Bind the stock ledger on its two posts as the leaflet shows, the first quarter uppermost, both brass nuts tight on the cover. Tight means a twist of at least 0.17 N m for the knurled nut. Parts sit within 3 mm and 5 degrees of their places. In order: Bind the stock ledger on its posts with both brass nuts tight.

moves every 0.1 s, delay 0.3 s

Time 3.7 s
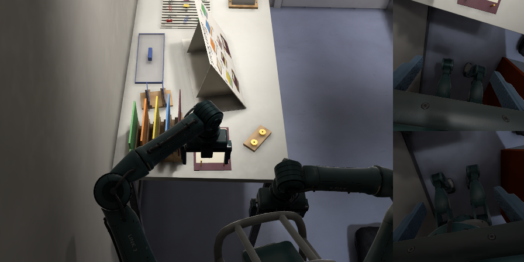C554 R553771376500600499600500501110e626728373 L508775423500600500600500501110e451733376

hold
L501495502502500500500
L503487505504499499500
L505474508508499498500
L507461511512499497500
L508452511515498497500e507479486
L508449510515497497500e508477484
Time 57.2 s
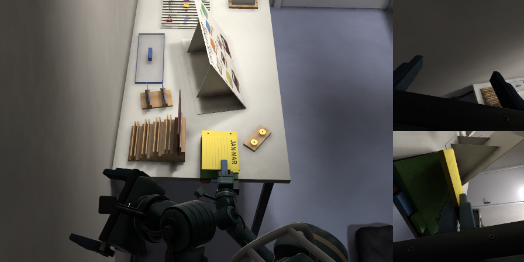C554 R525815448502514599498401514005e575850359 L455671337425552541537482591110e491699264

R500504499
R500505500
R500505500
R500504500
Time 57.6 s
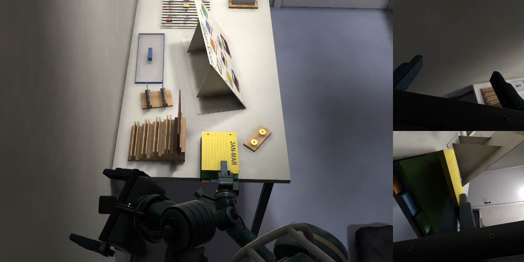C554 R525817449502514599498401514005e576850359 L455671337425552541537482591110e491699264

hold
hold
hold
R500500500500500500524
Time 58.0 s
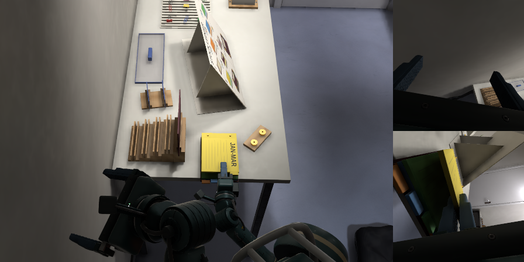C554 R525819449501514599498401514005e577850358 L455671337425552541537482591110e491699264

hold
hold
hold
hold
hold
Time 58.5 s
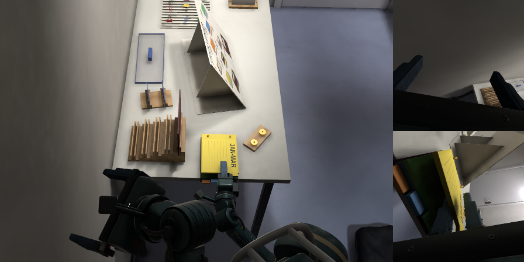C554 R525819449501514599498401514022e577850358 L455671336425552541537482591110e491699264

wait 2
R498500496
R496500491
R491500483
R487498476500500500497
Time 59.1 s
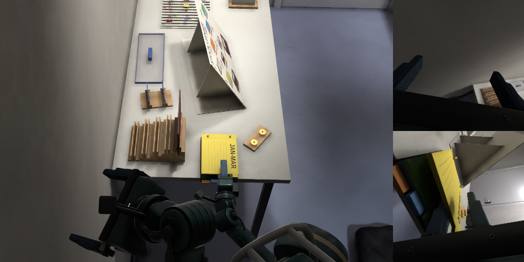C554 R525819448502514599498401514029e577850358 L455671337425552541537482591110e491699264

R483493472499499498500
R479485474498498493500e498500494
R473476485493496479500e496501515
R468469498489494466500
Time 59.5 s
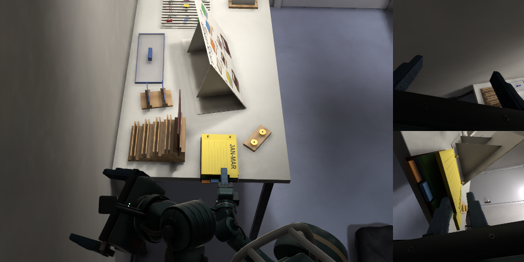C554 R525819439501514599498401514026e578850352 L455671337425552541537482591110e491699264

R465468507487493459500
R465471512485493456500
R465476517484494455500
R466482523483496454500
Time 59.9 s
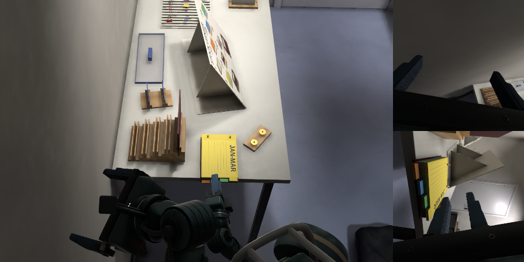C554 R516808429499508600461408507026e574850354 L455671337425552541537482591110e491699264

R470488533482500455500
R477492541482503458500
R489495545486503468500
R500498542491502480500
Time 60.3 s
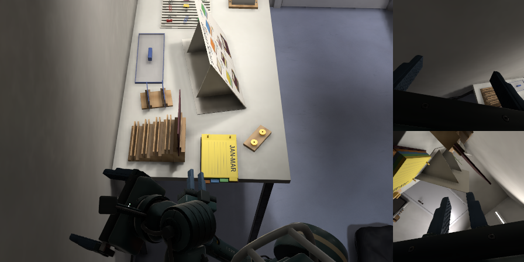C554 R499799430496502600410456497026e558848364 L455671336425552541537482591110e491699264

R506499530496501490500
R506500517
R503501507
R501500502
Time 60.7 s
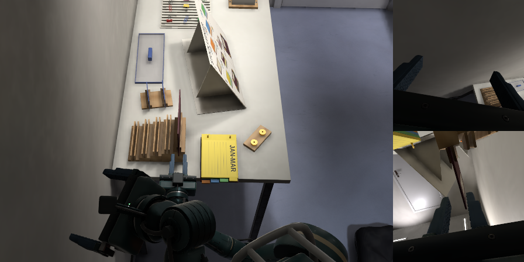C554 R488797443502499600400498502026e546842375 L455671337425552541537482591110e491699264

hold
hold
R503500506
R507500513
R510500520
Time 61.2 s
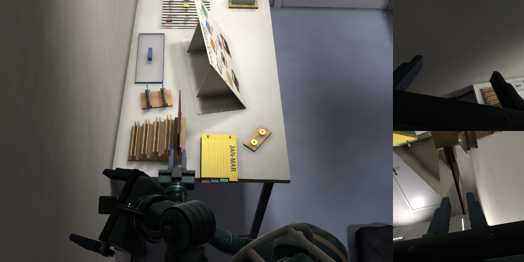C554 R488797448502499600400501502026e545841378 L455671336425552541537482591110e491699264

R512500524
R512500523
R510500519500499500474
R507500513
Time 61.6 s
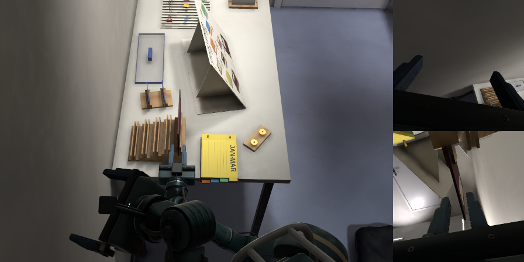C554 R488797453502499600400501502026e545840381 L455671336425552541537482591110e491699264

R504500508
R502500504
hold
hold
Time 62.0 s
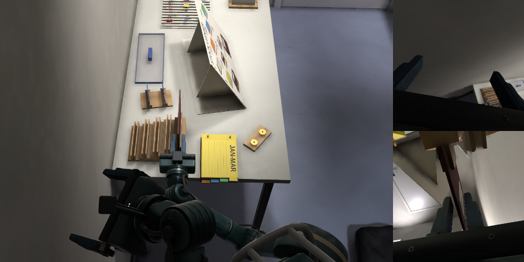C554 R488797463501499600400501501015e545838386 L455671337425552541537482591110e491699264

hold
R499500500500500500500
hold
hold
R499497498
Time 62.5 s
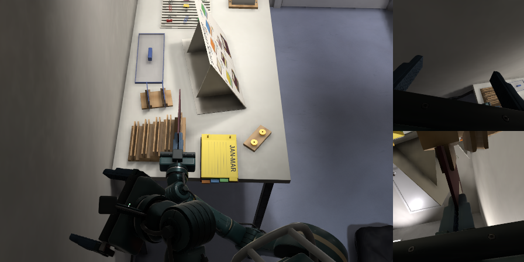C554 R488797464502499600400501502003e545838386 L455671336425552541537482591110e491699264

R497492495
R495483490
R493476485
R493470476504501504500
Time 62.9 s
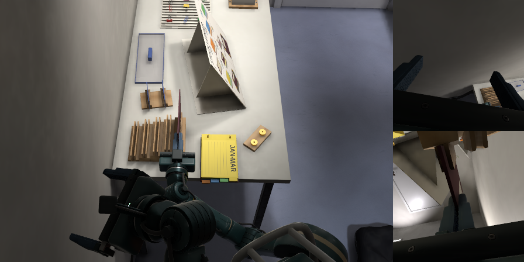C554 R488796463502499600400501502003e545838386 L455671337425552541537482591110e491699264

R495468466508504508500
R504472456515507518500
R513478452523509528500
R523491457527508535500e500510482
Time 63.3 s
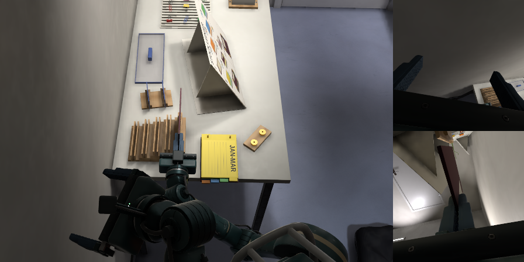C554 R489785455503498600400496503003e541837384 L455671337425552541537482591110e491699264

R529505465528506538500e509513480
R534519476527503541500
R536529485525499543500
R536542495519495542500
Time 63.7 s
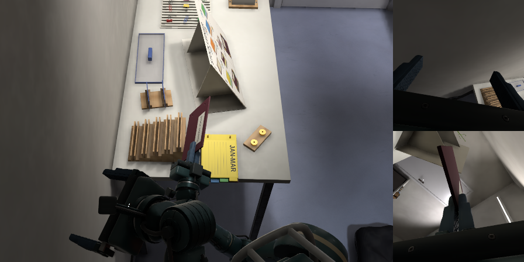C554 R503778441516493599417445509003e540839377 L455671336425552541537482591110e491699264

R534551501512493538500
R528551504507493530500
R520545505504494522500
R512536504502496513500
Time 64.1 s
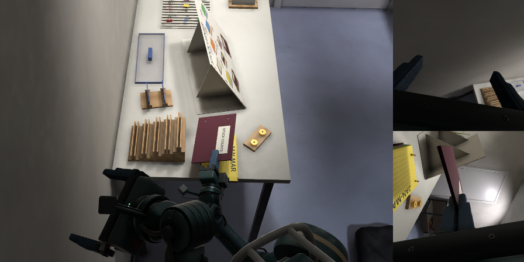C554 R519793443513504599471404508003e554846369 L455671336425552541537482591110e491699264

R506528502501498506500
R501518500
R500510500
R500504500
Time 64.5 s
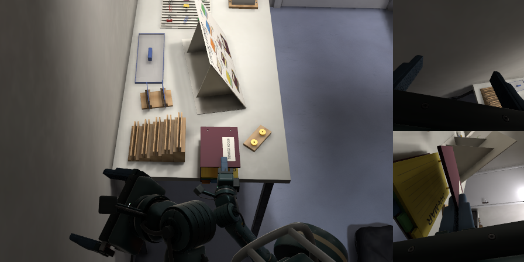C554 R525811448502514599498401514003e570850361 L455671337425552541537482591110e491699264

hold
hold
R500500500
R500501500501500500500
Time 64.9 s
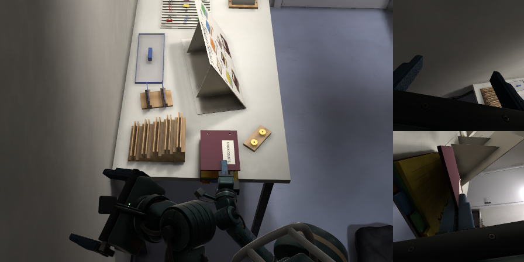C554 R525815448501515599498401515003e574850358 L455671337425552541537482591110e491699264

R501503500
R501504500
R500505500500501500500
R500506500
R500506500
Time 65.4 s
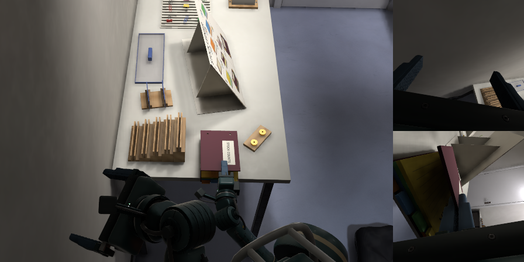C554 R525816448501514599499401514003e575850358 L455671336425552541537482591110e491699264

R500505500
R500504500
hold
hold
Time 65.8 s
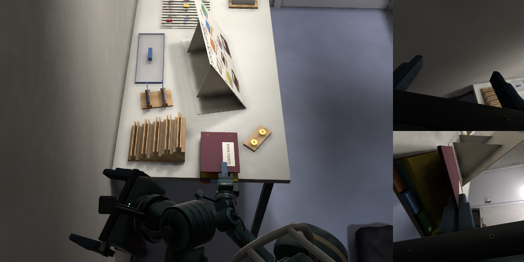C554 R525818448502514599499401514003e575850357 L455671337425552541537482591110e491699264

hold
R500500500500500500517
hold
hold
hold
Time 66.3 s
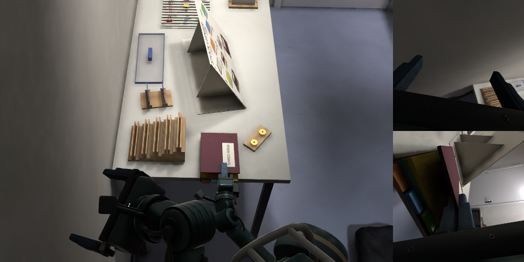C554 R525819448502514599499401514003e576850357 L455671337425552541537482591110e491699264

hold
hold
R498499495
R495499490
R490500481e500500486
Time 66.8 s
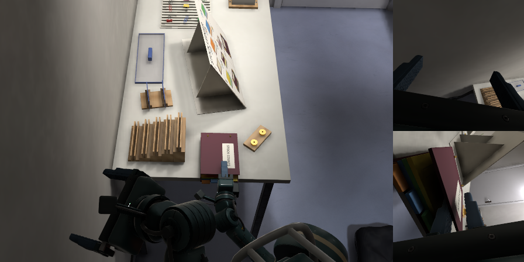C554 R525819448502514599499401514020e576850357 L455671337425552541537482591110e491699264

R485498474501499499522
R479489473502497496500
R472479477505494492500e506499494
R465471489509489486500e517500508
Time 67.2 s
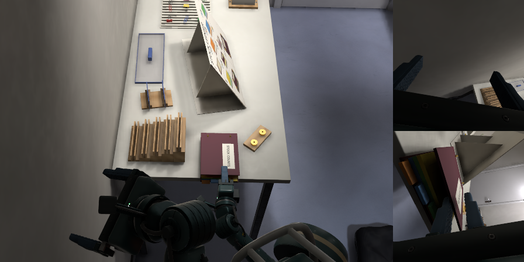C554 R525819441502514599499401514020e577850353 L455671337425552541537482591110e491699264

R458466501512483479500
R454465509514480475500
R453468511515478475500
R453473512515478475500
